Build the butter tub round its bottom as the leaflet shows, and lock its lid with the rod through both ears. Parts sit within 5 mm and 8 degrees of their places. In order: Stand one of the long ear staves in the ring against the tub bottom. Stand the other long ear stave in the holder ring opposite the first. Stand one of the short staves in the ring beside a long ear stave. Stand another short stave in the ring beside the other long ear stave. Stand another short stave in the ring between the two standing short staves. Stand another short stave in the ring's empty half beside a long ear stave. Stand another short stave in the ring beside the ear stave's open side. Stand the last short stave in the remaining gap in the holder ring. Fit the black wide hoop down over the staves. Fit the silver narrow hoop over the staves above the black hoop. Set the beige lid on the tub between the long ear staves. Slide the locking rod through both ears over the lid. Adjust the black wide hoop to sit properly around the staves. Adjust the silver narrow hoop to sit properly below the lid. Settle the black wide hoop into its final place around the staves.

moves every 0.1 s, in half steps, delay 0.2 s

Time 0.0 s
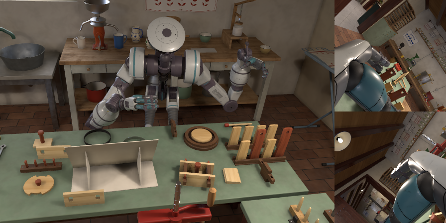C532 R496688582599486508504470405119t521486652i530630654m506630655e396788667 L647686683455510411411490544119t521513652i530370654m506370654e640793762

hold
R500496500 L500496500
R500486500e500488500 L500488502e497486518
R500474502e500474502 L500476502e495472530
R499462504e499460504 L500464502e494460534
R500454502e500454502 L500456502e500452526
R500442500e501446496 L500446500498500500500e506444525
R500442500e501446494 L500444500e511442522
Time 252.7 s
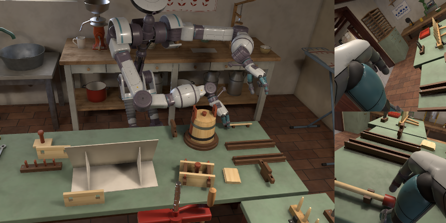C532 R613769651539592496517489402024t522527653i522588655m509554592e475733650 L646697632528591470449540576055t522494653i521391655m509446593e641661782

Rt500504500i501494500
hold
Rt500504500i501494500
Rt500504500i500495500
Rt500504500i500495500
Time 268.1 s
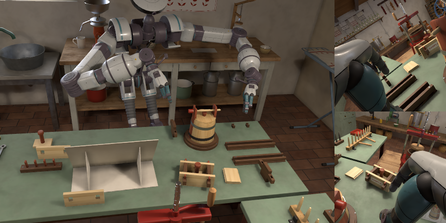C532 R515697606541591497517489402026t522526653i522591655m509554592e381695624 L630730632485588454520548586055t522494653i521391655m509446593e640670788

L471572496497552507500e489586442
L470574493498556510500e482596428
L472572494498552510500e478594422
L474562495501544507500e477582426
L481542498502530505500e481556445
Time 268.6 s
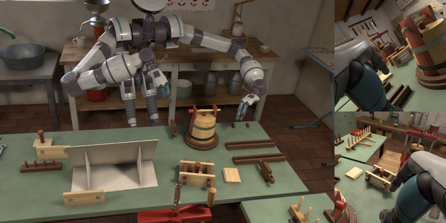C532 R515697606540591497517489402026t522526653i522591655m509554592e381694625 L624744631464585461547552571055t522494653i521391655m509446593e638686778

L489520499502516501500
hold
hold
L500500500502500501500
hold
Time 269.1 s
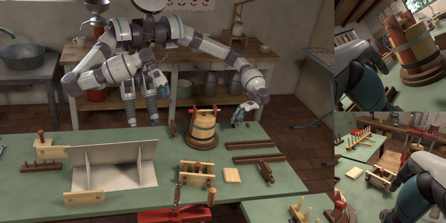C532 R515697606541591497517489402026t522526653i522591655m509554592e381695624 L620751631456584468558554561055t522494653i521391655m509446593e634698767

R503504497500498500500t500498500i500501500 L498500499502498501500t500499500
R522518490502488501500i500502500 L490498502505488502500
R543534482503476499500i500501500 L480496506510474507500i500501500
R561548473505466498500t500496500i500504500 L471496511515460511500t500498500i500503500
R567554469506460496500t500498500i500501500 L464496512517450512500t500494500i500508500m500500497
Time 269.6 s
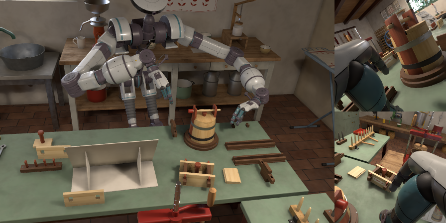C532 R519700604540592501525490404029t522524653i522592655m509554592e382696624 L618750631456584468551552568054t522493653i521391655m509446593e635696770

R570558466506458496500t500496500i500504500 L457492511518446513500t499500500i500501500m500499500
R568556467504460495500t500499500i499500500 L457492511518446513500t500495500i500505500m500500499e513438552
R555544475504468495500t500496500i500504500 L465492508515458511500t500501500i500497500m500500502e512442532
R539532483502478495500t500494500i500506500 L478494505509470509500e510452518
R530526487502484496500t500494500 L482496505506478507500i500497500e507462508
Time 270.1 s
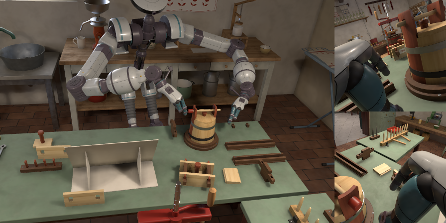C532 R534712598539591517553494415033t521521653i521595655m509554592e388701624 L610750634461585465515543589048t521489653i521396655m509445592e637688782

R527524488501486498500 L484496506506480505500e507462503
R526522490501486498500t500500501i500499500 L483494503506480505500e507456499
R523522493503488499500t500498500i500502500 L483498503506482505500t500499500i500501500e508454493
R516520494503492499500t500498500 L488498503505484502500e507456490
R512518497501494498500 L489498504505488504500e504468495
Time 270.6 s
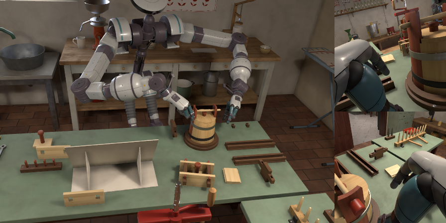C532 R541718595537590524564494424042t521515654i522600655m509554592e394703623 L605749635464586463495538593050t522490653i521394655m509446593e639677784

R512516497499494497500 L488494503505490504500e501488503
R512516499501494498500t500499500 L489496504505490504500e498508508
R512522499502496501500 L489502504505488502500e497522512
R512518499500496500500 L493500501505488502500
R513516500500494500500 L491498500505488502500
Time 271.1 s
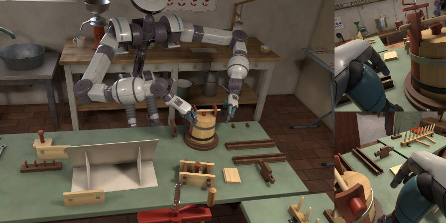C532 R544723594536589528568495427045t521513653i522602655m509554592e397705623 L603749636465586463485533593049t522490653i521395655m509446593e640671784

R512520499500494500500 L490500502505488504500
R513524500501496498500 L486498502505484504500
R516544507501496498500 L476496504512472508500t500499500i500501500e496524505
R518566513 L466496507517458510500e496526494
R519580517e509530513 L457492507518448513500t500497500i500503500m500500499e497528483
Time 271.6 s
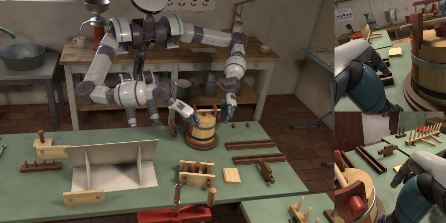C532 R548730595536589530572495431045t521513653i522602655m509554592e400709624 L599748636467587464469526591049t522490653i521395655m509446593e639678787

R519580517500500500500 L454498505518446513500t500493500i501508500m500500497e497532468
R515572516 L451506497519450511500t499500500i500501500m499500500
R510570511 L450522490517460510500t500501500m500500501
R506560507 L456532480513474506500t500502500
R503552503 L466538478
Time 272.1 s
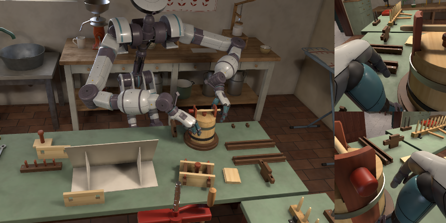C532 R552748598535589530572495431045t521513653i522603655m509554592e403717627 L589749637472589464432508573044t521487653i522398655m508446592e638687778

R501546503 L473536477
R501542503 L478532481
R501526503 L486520487500500500500
hold
hold
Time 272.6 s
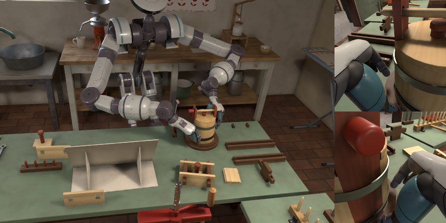C532 R553760599535589530572495431045t521513653i522602655m509554592e403722630 L582757632473590466428505569045t521487653i521397655m509446593e636694768

hold
hold
R506500505 L494500493
R513498510 L486502487
R519496515 L481502483e496506474
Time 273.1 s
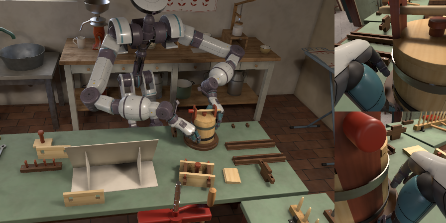C532 R553759599535589530572495431045t521513653i522603655m509554592e403722630 L582757631473590466428505569045t521487653i521397655m509446593e635694768

R518494515 L483502484
R514496513
Ri501499500 L490500493
Rt505502500 Lt503499500
Rt505508500i502493500m500500499 Lt504499500i502502500
